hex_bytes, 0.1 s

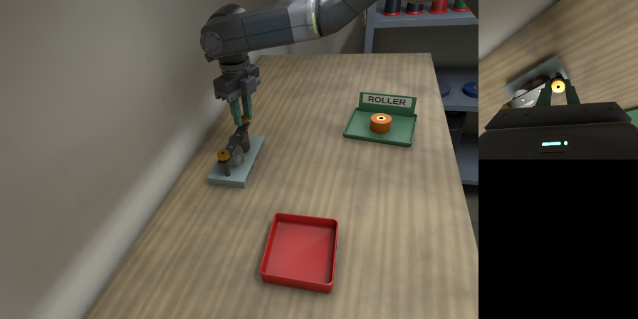R -52 437 739, 0 100 0, 69 0 73, 25. Base. Camera 526, -8 61 79, 99 14 0

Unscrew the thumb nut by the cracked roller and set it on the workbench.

7FD7FC8008007FC7CDADE800800800
